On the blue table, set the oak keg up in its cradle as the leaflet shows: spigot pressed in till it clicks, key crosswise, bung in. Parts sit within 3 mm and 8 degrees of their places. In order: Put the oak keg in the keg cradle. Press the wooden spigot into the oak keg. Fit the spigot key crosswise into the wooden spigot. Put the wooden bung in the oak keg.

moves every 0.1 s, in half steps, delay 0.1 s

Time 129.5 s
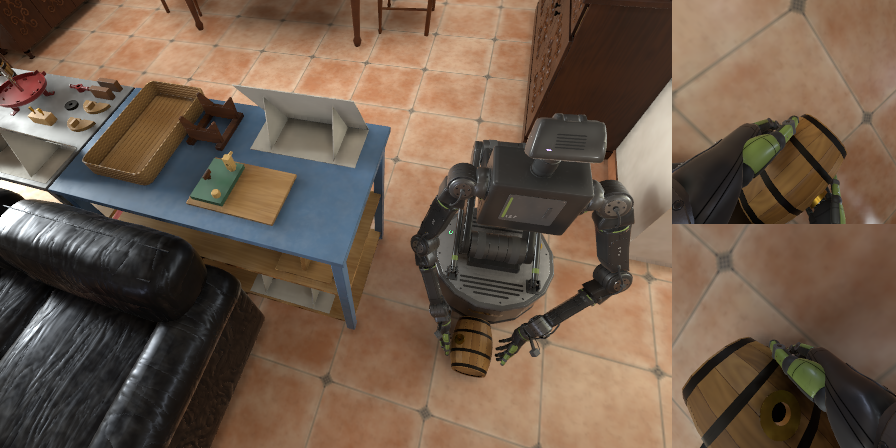C558 R593925348581545463448585490023t569587587i531621615m505630621r480622615l456603600e555830424 L619906343412545513462415537024t569413587i531378614m506370621r480378616l456397600e708824380

R515494492 L483504504
R515492494 L485506506
R517492495 L483506505
R521490493500500500500 L481506507
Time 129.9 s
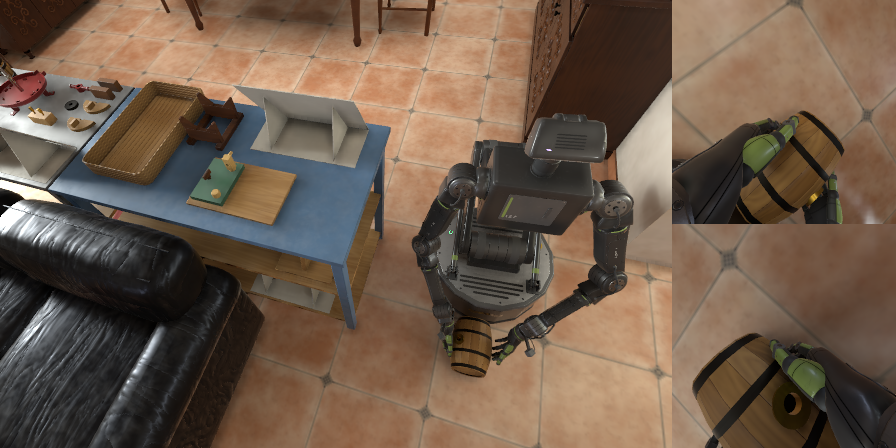C558 R596924347581546463448585491024t568588586i531624613m505631621r480623615l456604600e556830423 L617907343412547513461416537025t569413587i531378614m506367619r480376615l456397600e705825380

R524486491r500499501 L485508506m500504503
R526484492t500499502i500495503r500498502 L491510505501500504500m499506504
R528482492i500494504m500497501 L495510503m499508505r500505503
R529478492i501493504r500495503 L500512502m499509505r500507504
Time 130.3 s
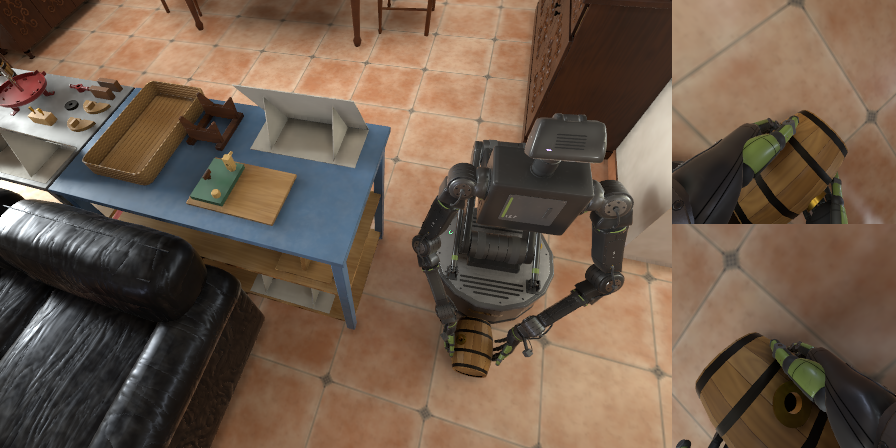C558 R597922346580548463446584492026t569588587i531626612m505633620r480626614l456605599e556830424 L617910343413548512459417537026t569413587i531378614m506365618r480373613l456397600e703826380

R530478490t500499501i501492505m501496502l500497502 L502512502m499510506
R530478490i500491505m501495503r500494503 L502512502m499511506r501508504
R530476490t500500499i500490505m500494503r500493504l500497502 L502512502m499511506r501509504
R532476491i500490505m500494504 L500512502i500501501m499512506r501509505
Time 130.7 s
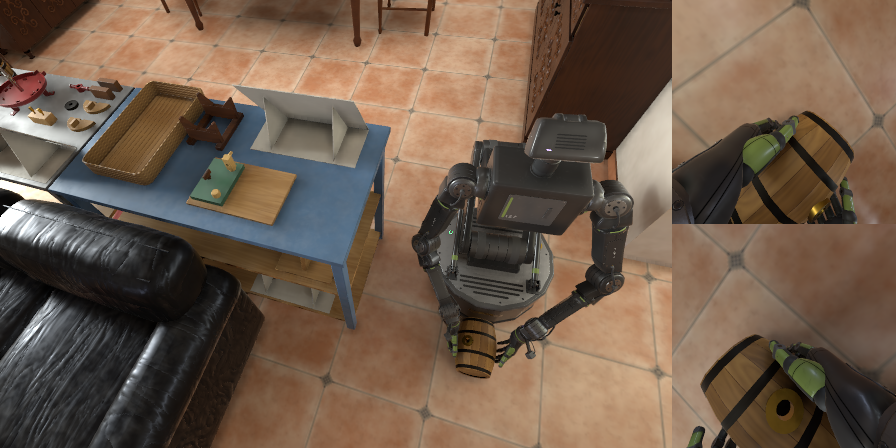C558 R600919346579549463445583492026t568587587i531624613m506632619r480625614l456604600e556831425 L621914342414549512458417537026t569413587i531377614m506366619r480375614l456397600e703826380

R532476491m500494504r501492504 L497510504m499512506r501509505
R532476491m500494504l501498501 L495508503m500512506
R532476491i500492504m500493504r501492504 L493506503i500503502m500513507r502509505e491498493
R534474491i499493504r501491505l501499500 L492506501r502509505e491498491
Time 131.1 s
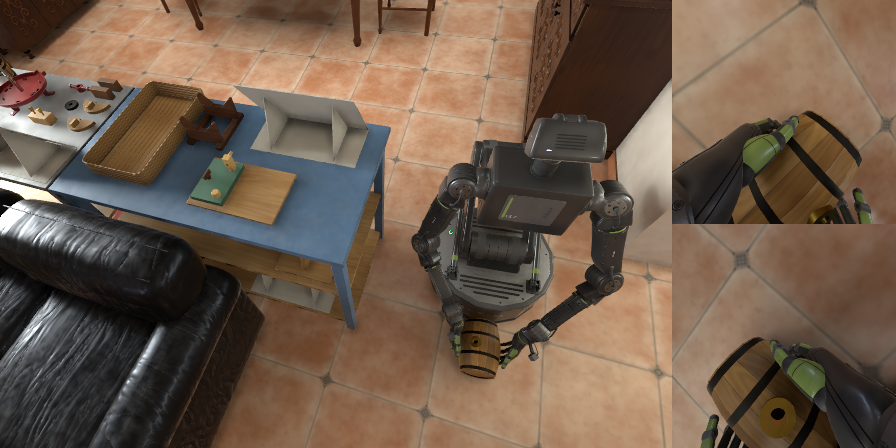C558 R602916345579549463445583492024t568587586i532621615m506632620r480625614l456602601e556831426 L625918341413548512459417537026t569413587i531376613m505368620r479376615l456397600e703825379

R534474491m500492504 L494506501i500504503m500513507r502509505e491500495
R534476491r501490505l500501499 L491506503i499505503r502509505
R536476491m500491504l499502499 L491506503
R536476491495500491500i499497501 L491504503i499506503r503509504
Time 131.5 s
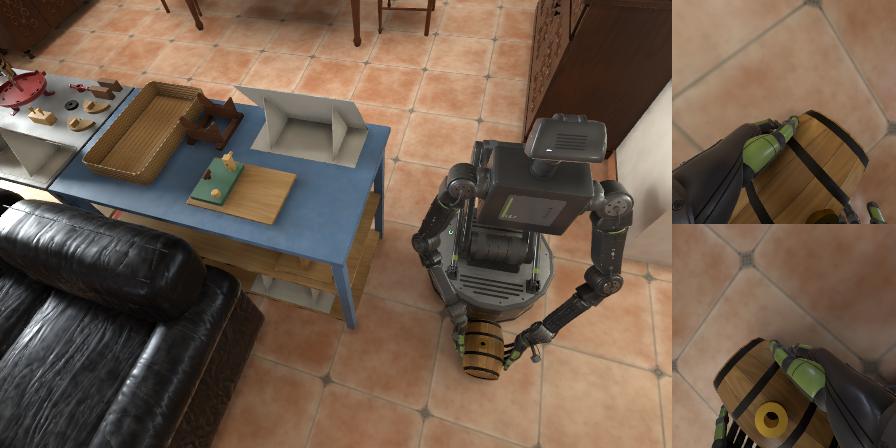C558 R606912344579549463445583492022t568587586i531618617m505631620r480623615l456602600e556831427 L628922340413548512459417537024t569413587i531376613m506370621r480378616l456397600e701825379

R536478489r501491505 L490502502m500511505
R536478489i499500500m501492504 L490502502i499507503
R532480491i500502499m501491505r502490505 L488500502r502507503
R528484492i500503498 L483496504i499507504r502507503
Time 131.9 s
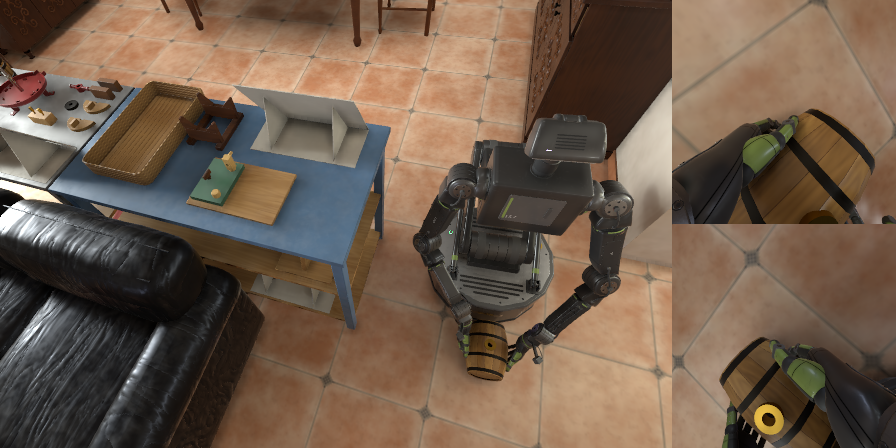C558 R609909343579549463445583492022t568587586i530617617m505632620r479624615l456603600e557832427 L630924340413548512459416536023t569412586i531377613m506372622r480379616l456397600e700826379

R524486491i501504498 L481492505i499507504r502506503
Rm501490506r503489506 Li499508504m500508504
Ri500502499m501489506 Lt500501502
Rr503488506 Li499509505m500508503
Rm501488506 Lt500502503r502505503
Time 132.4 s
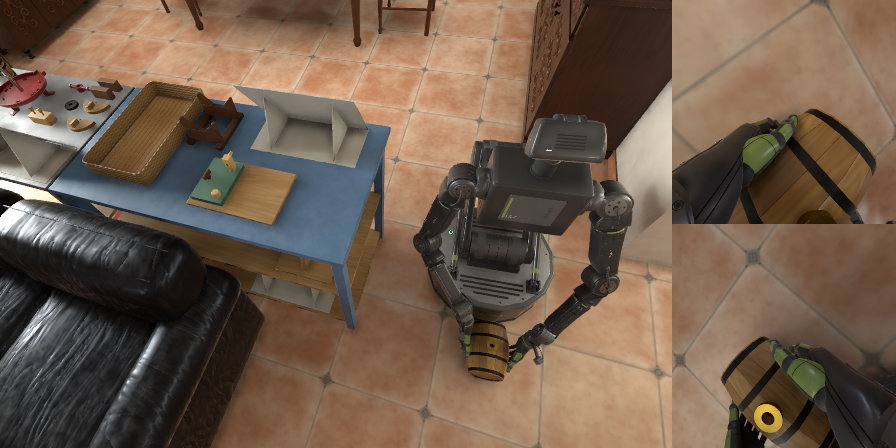C558 R610908343579549463445583492024t568587586i531621615m505632620r479624615l456603600e558832427 L630925340413547512459416536022t569411585i531377613m506372622r480379616l456397600e700826379

Rm501488506r503487506 Lm500507503
Rm501488506 Lt499502503i499510505
R517490493m501487506 L481490507t496500502
R515492494497500493500 L483492505i498510505m499506503
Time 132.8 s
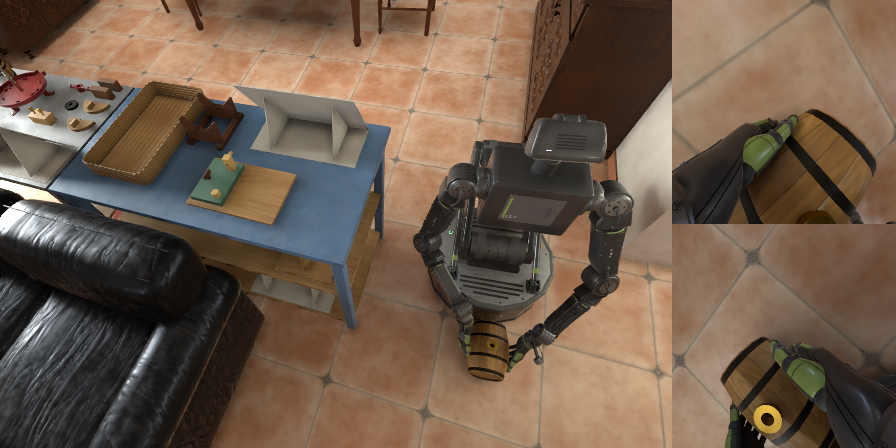C558 R610909343579549463445583493024t568587586i531621615m505631621r480623615l456603600e558832427 L630925339413547511459416536022t569411586i531377614m506372622r480378616l456397600e700826379

R513494494 L485494506500502502500t499503503i498511505
R511494496497498495500r503489505 L487494504t501504503r502504502
R507496497r503491504 L491496505502502502500t502505503i499510505m500504502
R505496497497500495500m501492504 L495496503m500502501
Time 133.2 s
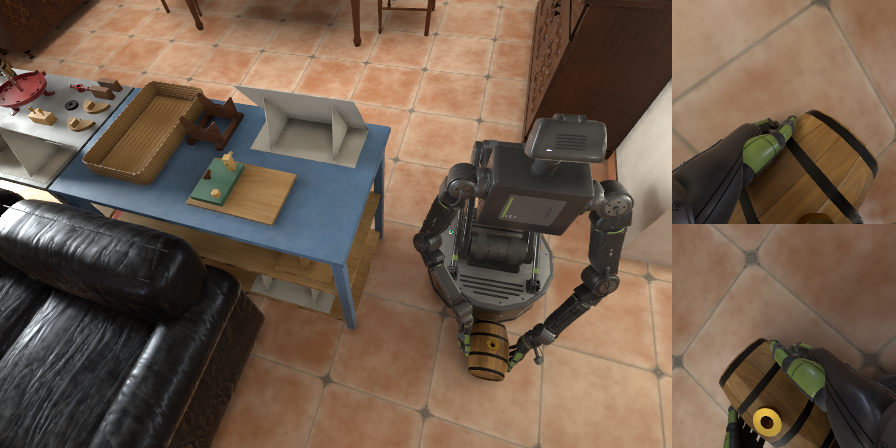C558 R609909344579550464444583493022t568587586i531621615m505627622r481619617l456603600e557832427 L631925339413548511459416536020t567412587i531379615m505374623r481380617l456397600e700826379

R500496498497498493500r502494503 L497496504t501502502m501501501r501502500
R498496502m501495503r502496502 L501496504502500502500t503503502m501500500r501501500
R495504503495496493500m501497502r501497501 L501494504501500504500t503503501i499506503m501499499r500499499
R495514503495496491500m501498501r500499500 L504494503t501499499m500496498r499497499
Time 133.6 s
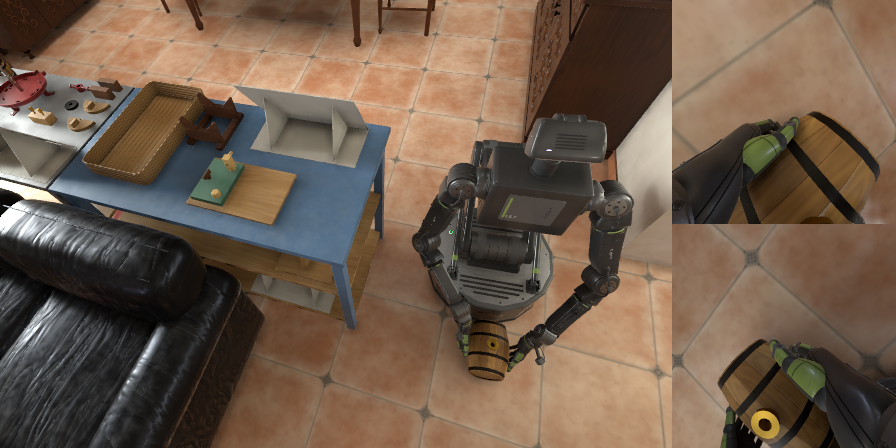C558 R608909344580548464446583491020t568587586i531621615m506624624r482616619l456603600e556831427 L632925339412547511459416535022t569415589i531382616m506374623r482382617l456397600e700826380

R498528502m500500499r499501500 Lt499497498i499504502r498496499
R502540502m500501499r499503499 L500496502i499503502r498497499
R506544501m499502499r499504498 Li499502501m500499499
R509542497500500500500m499502499r499504498
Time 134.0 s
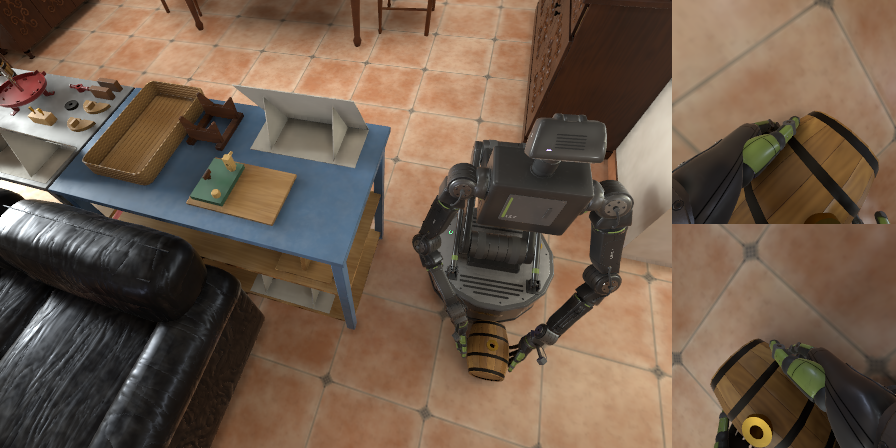C558 R607916344582545464448585489021t568587586i531621615m507626623r482618618l456603600e559831424 L633925340412546511460415535022t569413587i530381616m506371622r480378616l456397600e701826380

R513536496m499503499 L496498501i500502501
R515528496m499503498r499503499 L493498503i500501500
R515514496m499503499 L489498504
R515504496 L485498504
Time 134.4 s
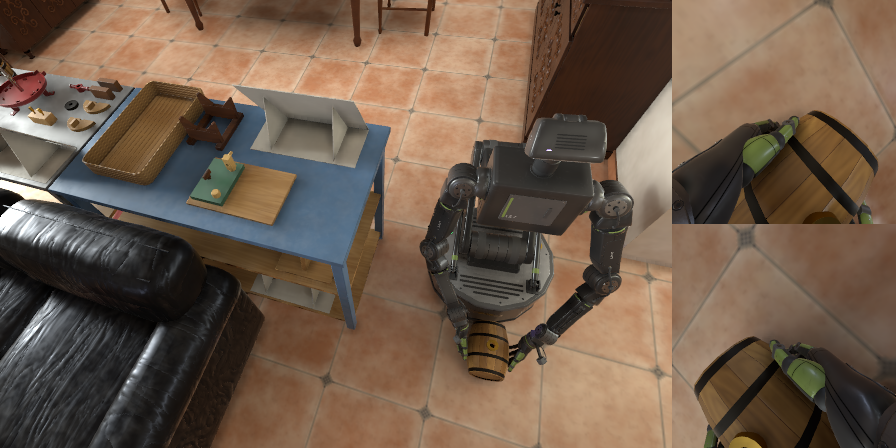C558 R610923343582545464449585489022t568587586i531621615m506629622r481622616l456603600e565831419 L632925340412546511460415535023t569413587i531379615m506370621r480377616l456397600e701826380

R517500495 L481498505i500502501
R519498495 L479496507
R523496493t499501500m500499500r500499500 L476496509i499505503
R528496492i500496503 L474496508
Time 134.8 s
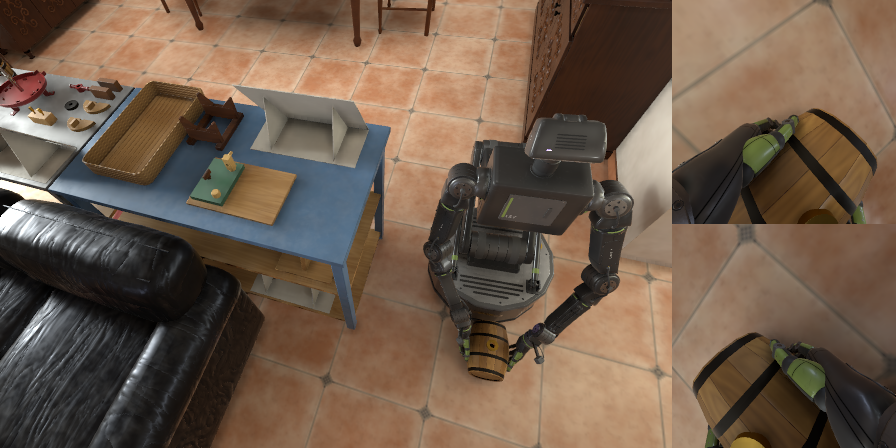C558 R612924343581546464447584490024t569588585i531625612m505631621r480624615l456604600e567832418 L630925340412547511459416535024t569411585i531376613m506370621r480377616l456396600e700826380

R529494492t499500502i500495503 L472494510501502504500r500501500
R529492494t500498504i500493504r500498501l501499501 L472494510t499502503i499507504m500501501r501502500
R527492494499496494500t500497504m501498501r500497501l501498501 Lt499503504i500508505l501501501
Rt499497505i500492505l501497502 Li500509505r501502501l501502502
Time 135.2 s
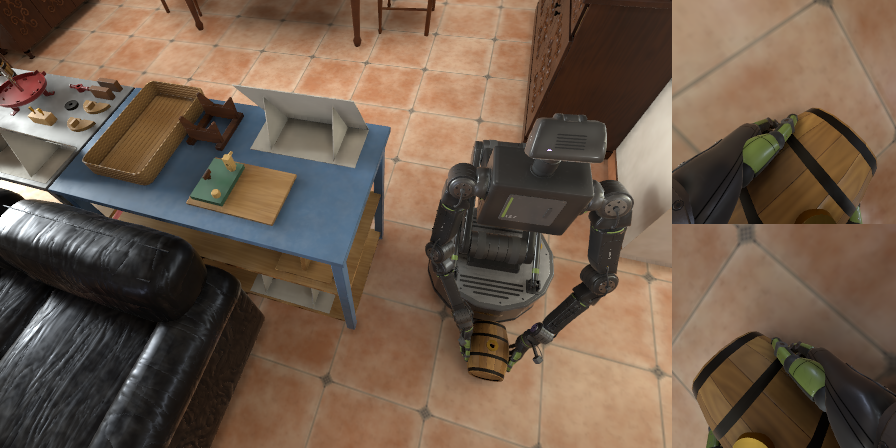C558 R613925342580548464446584491022t569591583i531626612m505631620r480624615l455605599e569832417 L630925340413548509458416535023t569410584i531375613m506369621r480377615l455395599e699827380

Rt501494505i500491505m501497501l501497502 Lt499504505i500510505
R527490496t499496505i500490506r500497502 Li500510505
Rt501494506l502497502 Lt499504506i500511506r500502502l501503502
Rt500495506i499489506 Lt499504506
Rt499494507m500499501r501498501l501497502 L472490512t499505506i500511506
R529486494i499489505 L472488512l501503501
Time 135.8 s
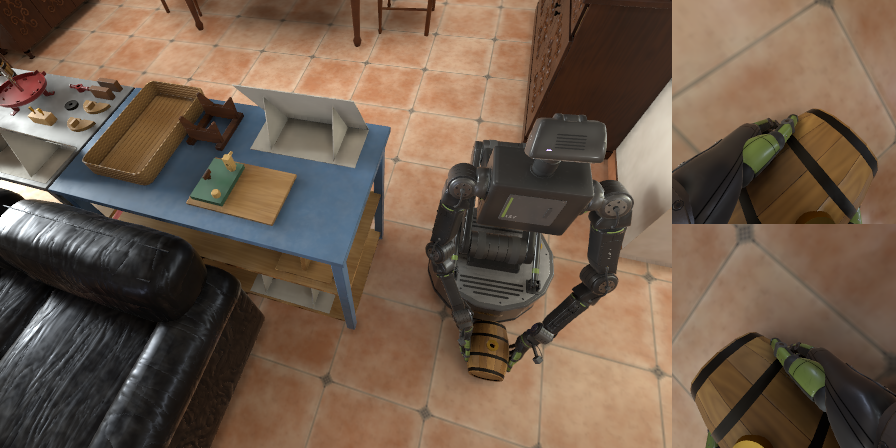C558 R613925342580548464446584491022t569590584i531624613m506629621r480622616l456604600e569832417 L630926340413548509458416535023t569411585i531377614m506370621r480378616l456396600e699827380

R529482494t499494507i499489505 L472484512t499505506i500511505
R531476495t499494507i499489505l501497501 L470478512i500512505
R531468493t499494507i499488506m499500500 L468470509t499505507i500512506e507494491
R532466491t500493508 L468468509t499506507r501502501e510492489
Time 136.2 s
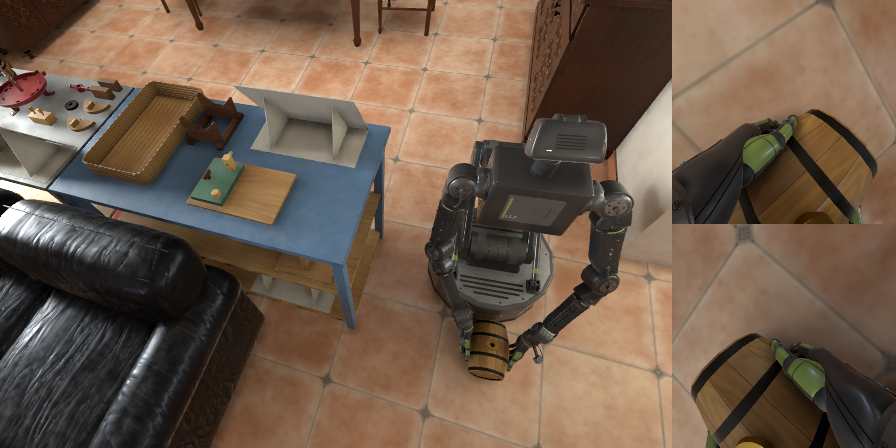C558 R613924343580548463446584492022t568589585i531623613m506629621r480622616l456604600e567832419 L630924340413548509458416534023t568411585i530377613m506370621r480377616l456396600e702826379

R532466491 L468468509i500513506l501503502
R532466491i500488506l502496502 L466468509t500507507
R532468491t500493507i500487506 L464468509i501513506
R531472493 L464472511i501513506
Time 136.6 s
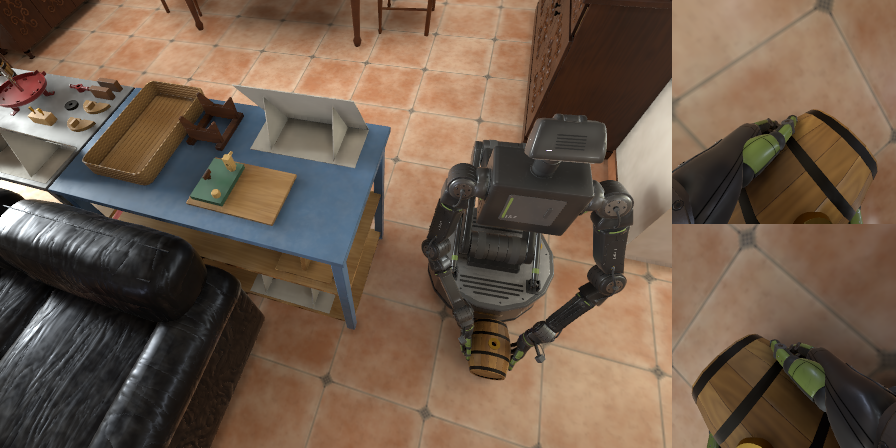C558 R613919342580548463446584492022t568589586i531623614m505630621r480622616l456604600e564832421 L630920340413548509457416534022t567411586i530377614m506370621r480378616l456396600e705825379

R534476491m500501500 L466478509t501508508r501502500l501503502
Rt500493507r500499502 Li501514506
R534484491i500487506
Rt501492507 L464486511t501508508
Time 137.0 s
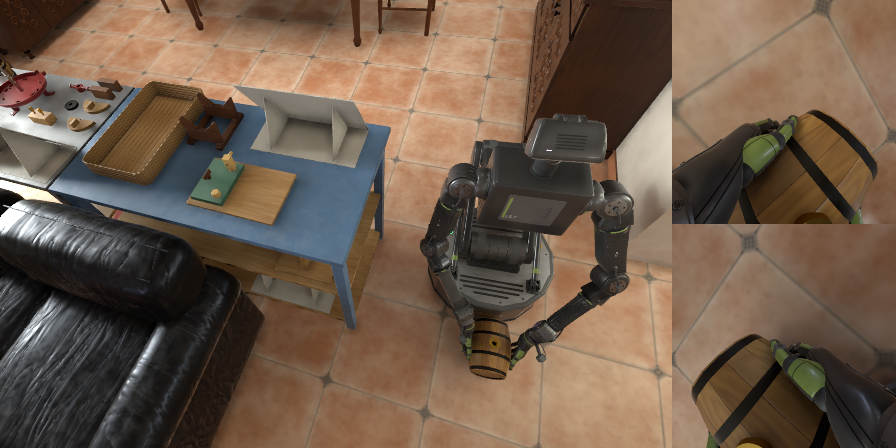C558 R613918342580548463446584492023t568588586i531623614m505631621r480623616l456604600e564832422 L630919340413548509457416534022t568411586i531378614m506370621r481378615l456396600e706824379

Ri500486506 Ll501504501
Rt501492508r500498500 Lt501508508
R534482491t500493508 L464484511r500501501
R534476491l501497502e515492494 L464478511t501509507e487492494
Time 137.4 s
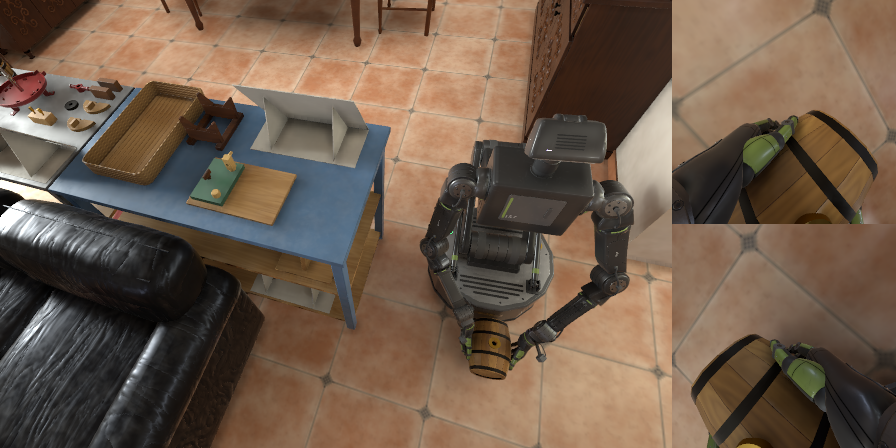C558 R613918342580548463446584492023t568588586i531622614m505631621r480622616l456603600e564832422 L630918340413548508457416534022t568411586i531378614m506370621r481378615l456397600e707824379

R534468491t501492508e515484494 L464470511t501509508l501503502e485482494
R536462491l501497503e512476490 L464464511r500501501e484476496
R536458491t501492507i500486506r501499500e510470489 L464458511t502509507e486472496
R536450491l501496502e510464489 L464452511l501503502e486466496
